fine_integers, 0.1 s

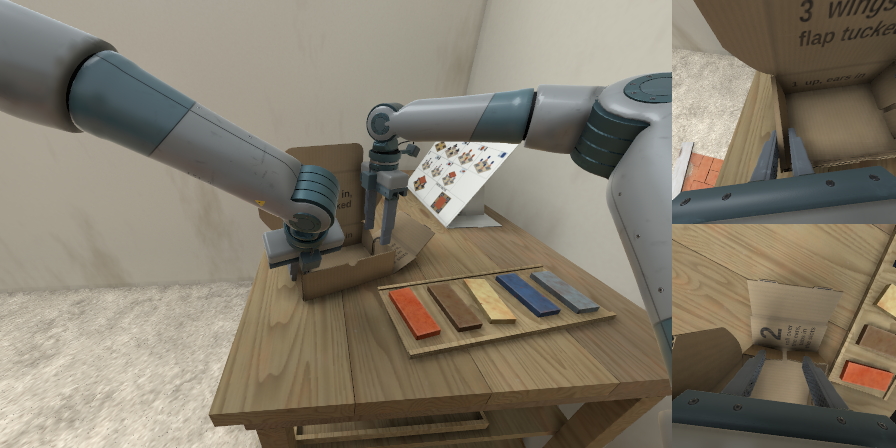R 650 -191 79, 0 1 -100, -97 -24 0, 68. L 563 8 43, 49 11 -87, 26 -96 2, 18. Base. Head -8 28. Camera 143 -14 389, 87 -12 -48, -14 -99 0
65009,-19085,7946,-24696,19306,46,6811,56290,782,4271,-29614,-4044,-7994,1756,0,0,0,-1410,4961

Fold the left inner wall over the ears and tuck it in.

64902,-19316,6652,-24776,19366,52,6941,56272,1215,4356,-29468,-3937,-7899,925,-11,15,6,-1410,4961
